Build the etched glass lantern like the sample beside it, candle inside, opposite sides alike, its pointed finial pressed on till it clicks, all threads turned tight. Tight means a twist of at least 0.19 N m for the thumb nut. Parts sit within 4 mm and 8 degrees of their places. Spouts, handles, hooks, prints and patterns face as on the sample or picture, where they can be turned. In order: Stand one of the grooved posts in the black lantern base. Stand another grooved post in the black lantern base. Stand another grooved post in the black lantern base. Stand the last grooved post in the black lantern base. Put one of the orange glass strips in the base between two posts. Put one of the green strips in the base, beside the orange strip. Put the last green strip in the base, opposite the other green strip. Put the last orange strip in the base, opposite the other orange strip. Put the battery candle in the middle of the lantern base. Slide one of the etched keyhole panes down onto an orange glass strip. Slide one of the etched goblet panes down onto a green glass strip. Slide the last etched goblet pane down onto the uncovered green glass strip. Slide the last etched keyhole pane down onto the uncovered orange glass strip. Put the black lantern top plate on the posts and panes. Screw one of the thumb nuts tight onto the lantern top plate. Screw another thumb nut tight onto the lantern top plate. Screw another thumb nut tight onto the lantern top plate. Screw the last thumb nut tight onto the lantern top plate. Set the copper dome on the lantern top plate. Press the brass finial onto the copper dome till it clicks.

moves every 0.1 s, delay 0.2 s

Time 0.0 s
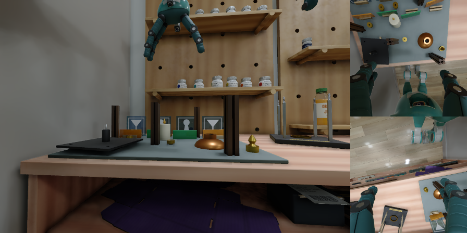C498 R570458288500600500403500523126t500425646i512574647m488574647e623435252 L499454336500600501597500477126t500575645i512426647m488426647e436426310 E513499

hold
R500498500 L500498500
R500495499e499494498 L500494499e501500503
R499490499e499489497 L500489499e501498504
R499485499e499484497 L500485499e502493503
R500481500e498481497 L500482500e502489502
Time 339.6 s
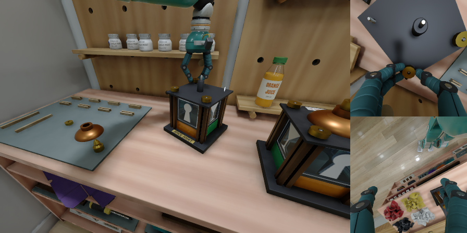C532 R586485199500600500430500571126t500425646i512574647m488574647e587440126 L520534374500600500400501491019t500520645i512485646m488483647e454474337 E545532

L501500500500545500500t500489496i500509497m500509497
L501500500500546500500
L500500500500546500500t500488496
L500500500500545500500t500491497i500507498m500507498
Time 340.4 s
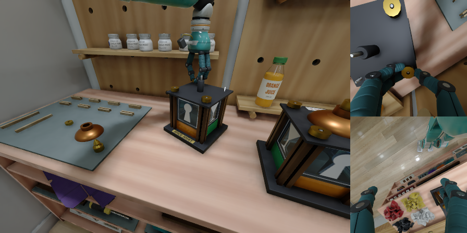C532 R586485198500600500430500571126t500425646i512574647m488574647e587440126 L520534374500600500458500591019t500519646i512484647m488482647e455473337 E545532

Lt500504500i500496500m500496500
Lt500506500i500493500m500494500
Lt500504500i500494500
Lt500502500
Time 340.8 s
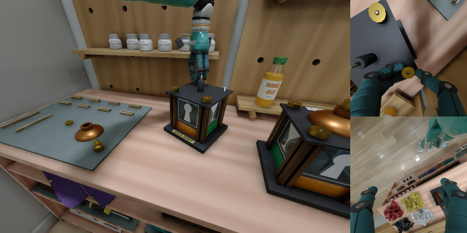C532 R586485199500600500430500571126t500425646i512574647m488574647e587440126 L520534374500600500467500594027t500523646i512480647m488479647e455473337 E545532

L500500500500495500500
L500500500500481500500
L500500500500467500500
L500500500500458500500
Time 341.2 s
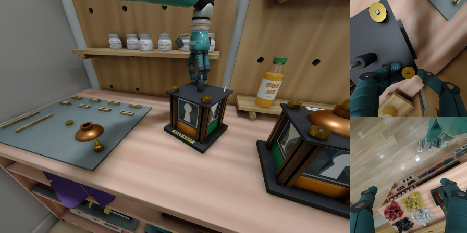C532 R586485199500600500430500571126t500425646i512574647m488574647e587440126 L520534374500600500465500594034t500526646i512475647m488475647e455473337 E545532

L500500500500453500500
L500500500500451500500
L500500500500451500500t500494500i500505500m500506500
L500500500500452500500
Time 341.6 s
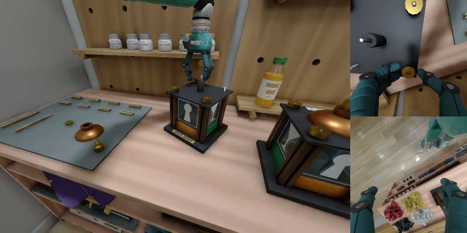C532 R586485199500600500430500571126t500425646i512574647m488574647e587440126 L520534374500600500414500552034t500526646i512475647m488475647e455474337 E545532

L500500500500456500500t500494500i500505500m500506500
L500500500500467500500t500494500i500505500m500506500
L500500499500481500500t500499500i500505500m500506500
Li500505500m500506500
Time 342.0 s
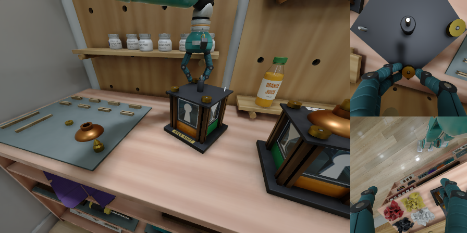C532 R586485199500600500430500571126t500425646i512574647m488574647e587440126 L520534375500600501401501488023t500521646i512480647m488481647e455474337 E545532

L501500499500505500500t500496499i500502499m500502499
L500500499500518500500t500488496i500505498m500506497
L500500499500529500500t500482493i500509496m500510495
L500500499500538500500t500481492i500512495m500512495
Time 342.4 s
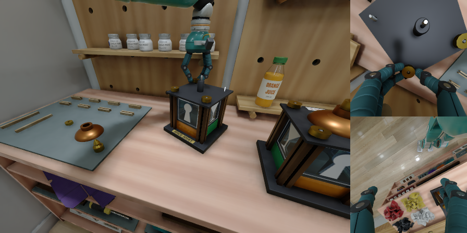C532 R586485198500600500430500571126t500425646i512574647m488574647e587440126 L520534374500600501401501484020t500521646i512483647m488484647e454474337 E545532

L501500499500544500500i500513495
L501499499500546500500t500483493
L501499499500546500500
L500499499500546500500
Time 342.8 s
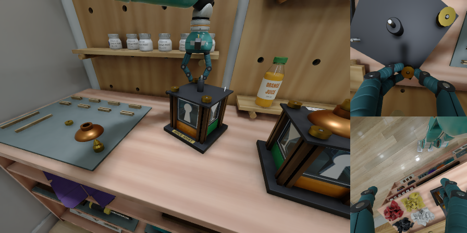C532 R586485198500600499430500571126t500425646i512574647m488574647e587440126 L520534374500600501408500539017t500518645i512483646m488485646e455474337 E545532

L500499499500544500500t500490497i500508498m500507498
L500499499500538500500t500498500i500501500m500501500
L500499498500528500500t500501500i500499500m500499500
L500500499500515500500t500502500i500497500m500497500
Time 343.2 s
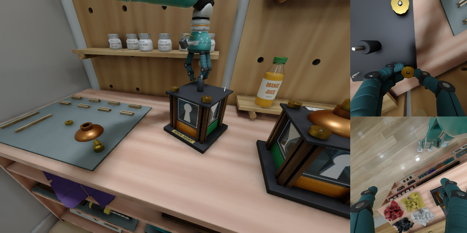C532 R586485198500600499430500571126t500425646i512574647m488574647e587440126 L520534375500600501450500587018t500519646i512483647m488484646e455474337 E545532

Lt500503499i500496500m500496500
L500500500t500505499i500494500m500492500
Lt500505499i500495500
Lt500503500
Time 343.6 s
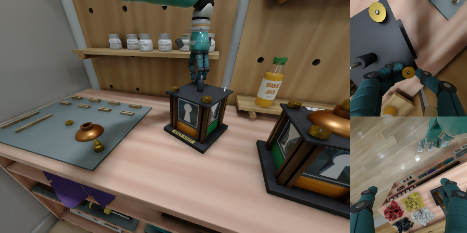C532 R586485198500600500430500571126t500425646i512574647m488574647e587440126 L520534374500600501467500594025t500523646i512479647m488481647e455474337 E545532

L500500500500499500500
L500500500500489500500
L500500500500475500500
L500500500500463500500
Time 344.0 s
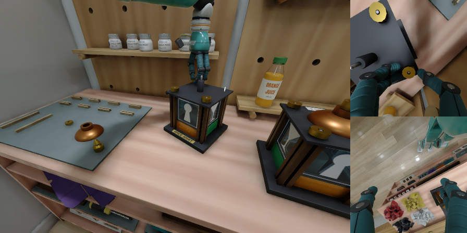C532 R586485199500600500430500571126t500425646i512574647m488574647e587440126 L520534374500600500465500594034t500526645i512475647m488475647e455474337 E545532

L500500500500456500500
L500500500500453500500
L500500500500452500500t500498500i500502500m500502500e500497501
L500500500500452500500t500495500i500505500m500505500
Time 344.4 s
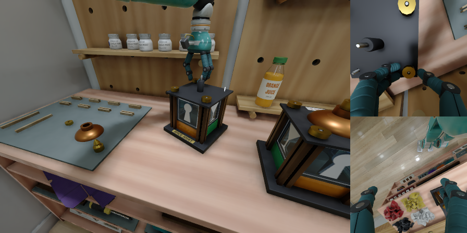C532 R586485199500600500430500571126t500425646i512574647m488574647e587440126 L520534374501600501421500561034t500526646i512475647m488475647e454474337 E545532

L500500500500452500500t500495500i500505500m500505500
L500499500500460500500t500495500i500505500m500505500
L499500501500472500500t500495500i500505500m500505500
L499500501500486500500t500495500i500505500m500505500
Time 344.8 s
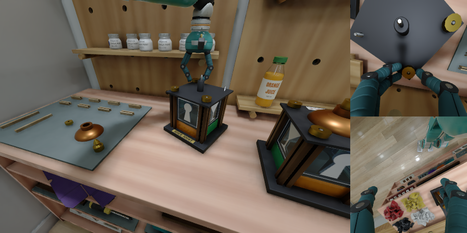C532 R586485199500600500430500571126t500425646i512574647m488574647e587440126 L520534374500600501400500496025t500522646i512479647m488479647e454473337 E545532

L500500500500498500500t500500499i500506500m500505500
L500500500500510500500t500501500i500500499m500502500
L500501500500522500500t500494498i500505498m500504498
L500501500500533500500t500486496i500508497m500507497
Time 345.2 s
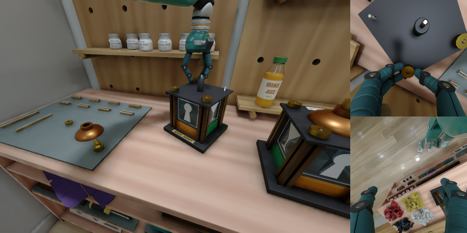C532 R586485198500600500430500571126t500425646i512574647m488574647e587440126 L520534374500600501402500480020t500520646i512483648m488484647e454473337 E545532

L500500500500541500500t500486495i500510497m500507497
L500500500500544500500
L500500499500545500500t500489496m500508497
L500500499500546500500
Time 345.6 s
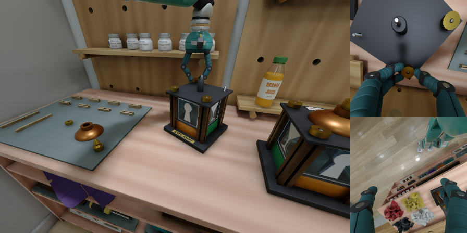C532 R586485198500600500430500571126t500425646i512574647m488574647e587440126 L519534375500600501405500531017t500518645i512483647m488484646e454473337 E545532

L500500499500546501500t500490496i500508497m500507497
L500500499500541501500t500495499i500504499m500503499
L500500499500534500500t500501500i500499500m500499500
L499500499500522500500t500501500i500498500m500498500
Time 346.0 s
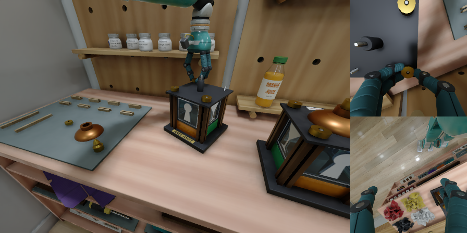C532 R586485198500600499430500571126t500425646i512574647m488574647e587440126 L520534375500600501444499583017t500518645i512483647m488484646e455473337 E545532

Lt500502499i500497500m500497500
Lt500503499i500496500m500496500
Lt500506500i500493500m500492500
L500500500500500500500t500506500
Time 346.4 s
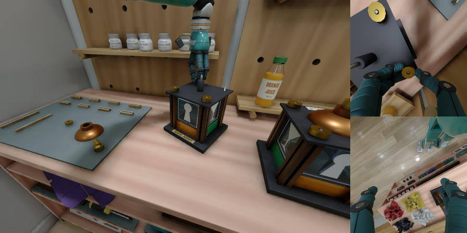C532 R586485199500600500430500571126t500425646i512574647m488574647e587440126 L519534374500600501467499595022t500521645i512481647m488482646e454473337 E545532

Lt500503500
L500499500500497500500t500501500m500499500
L500499500500484500500
L500500500500469500500
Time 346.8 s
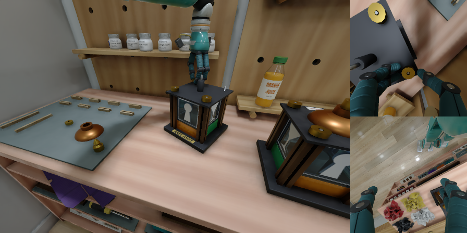C532 R586485199500600500430500571126t500425646i512574647m488574647e587440126 L519534374500600501467499594034t500526645i512475647m488475646e454473337 E545532

L501500500500459500500
L500500500500454500500
L500500500500453500500
L500500500500452500500t500495500i500505500m500505500
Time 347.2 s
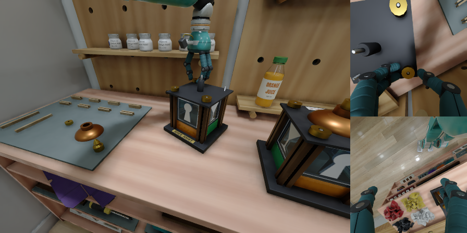C532 R586485199500600500430500571126t500425646i512574647m488574647e587440126 L520534374500600501428499569034t500526645i512475647m488475646e455473337 E545532

L500500500500452500500
L500500501500455500500i500505500m500505500
L500500501500465500500t500495500i500505500m500505500
L501500500499478500500i500505500m500505500
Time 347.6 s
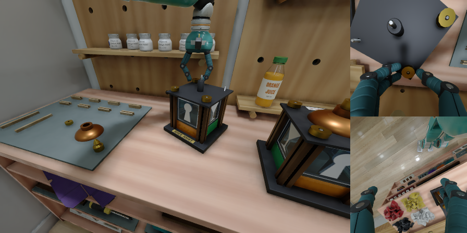C532 R586485198500600500430500571126t500425646i512574647m488574647e587440126 L519534374500600501400500506026t500522645i512478647m488479646e455473337 E545532

Lt500501500i500505500m500505500
L501500499500503499500t500501500i500506500m500502500
L500500500500516499500t500496499i500502499m500502499
L499500500500526500500t500488497i500505498m500505498
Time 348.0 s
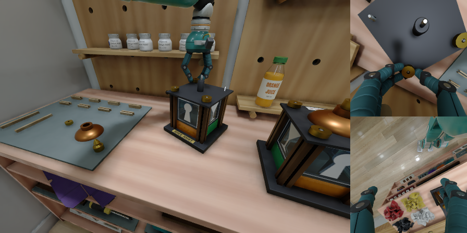C532 R586485199500600500430500571126t500425646i512574647m488574647e587440126 L520534374500600500402500479021t500522646i512483647m488483647e455473337 E545532

L500500500500536500500t500482494i500509496m500510496
L500500500500542500500t500483493i500512495m500512495
L501500500500545500500i500513495m500513495
L501499500500546500500
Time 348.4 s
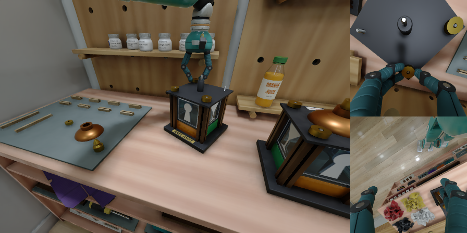C532 R586485199500600500430500571126t500425646i512574647m488574647e587440126 L519534375500600500402500522018t500518645i512484647m488483646e455473337 E545532

L500499499500546499500
L500499499500544499500t500489496i500509497m500509497
L500499499500538500500t500497499i500502499m500503499
L500499499500530500500t500501500i500499500m500499500
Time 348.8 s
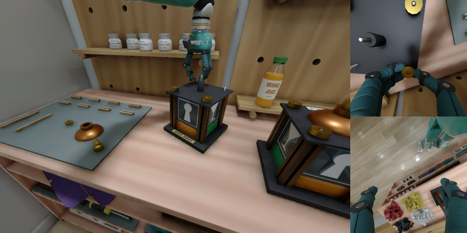C532 R586485199500600499430500571126t500425646i512574647m488574647e587440126 L520534375501600500437500578017t500518645i512484646m488484646e455473337 E545532

L500500500500517500500t500502500i500497500m500498500
Lt500502500i500496500m500496500
L500500500t500503500i500495500m500495500
Lt500506500i500493500m500494500
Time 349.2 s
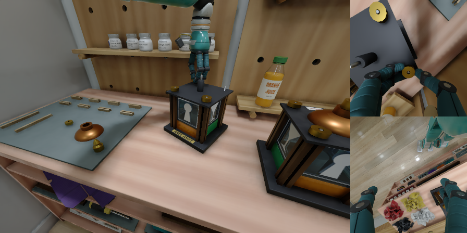C532 R586485198500600500430500571126t500425646i512574647m488574647e587440126 L520534374500600500468500595022t500521646i512482647m488482646e455473337 E545532

Lt500504500
hold
L500500500500493500500
L500500500500479500500m500499500
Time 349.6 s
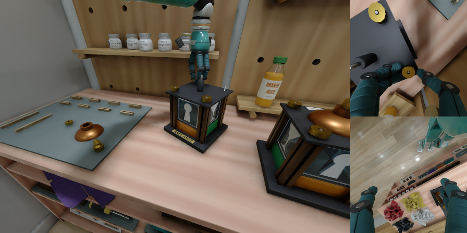C532 R586485199500600500430500571126t500425646i512574647m488574647e587440126 L520534374500600500468500595033t500526646i512476647m488476646e455473337 E545532

L500500500500466500500
L499500500500457500500
L499500500500453500500
L500500500500451501500
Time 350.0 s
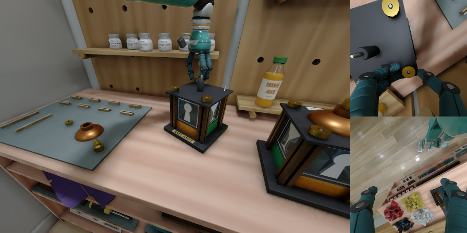C532 R586485199500600500430500571126t500425646i512574647m488574647e587440126 L520534374500600500443500582034t500526646i512475647m488475646e455473337 E545532

L500500500500451501500t500494500i500505500m500505500
L501500500500451500500
L500500500500457500500t500494500i500505500
L499501500500468500500t500494500i500505500m500505500
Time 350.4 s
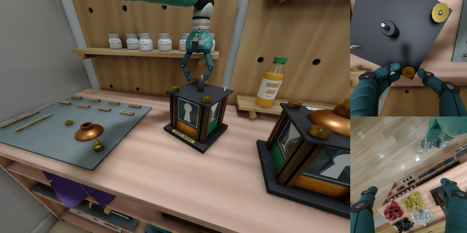C532 R586485199500600500430500571126t500425646i512574647m488574647e587440126 L520534374500600500401500517029t500524646i512477647m488477646e455473337 E545532

L499501500501481500500t500499500i500505500m500505500
L500500499501494500500i500505500m500505500
L501500499500507500500t500498499i500501500m500501500
L500500500500519500500t500491497i500504498m500503498
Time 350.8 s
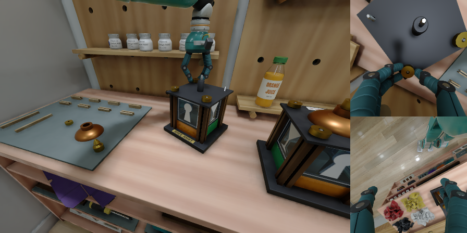C532 R586485198500600500430500571126t500425646i512574647m488574647e587440126 L519534374500600501403501477021t500520646i512482647m488482647e454474337 E545532

L500500500500530500500t500485495i500508497m500507497
L500500500500539500500t500481493i500512496m500511496
L501500500500543500500i500512495
L501499500500545500500i500513495m500512496
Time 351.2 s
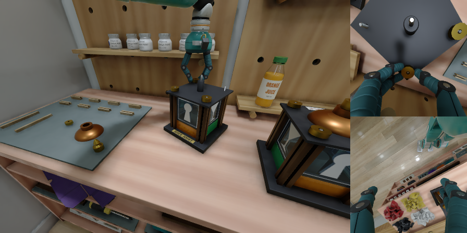C532 R586485199500600499430500571126t500425646i512574647m488574647e587440126 L519534374500600501400500509019t500518646i512482647m488483646e454474337 E545532

L501499499500546500500m500511496
L501499499500546500500
L500499499500543500500t500491497i500507498m500506498
L500499499500536500500t500499500i500501500m500501500
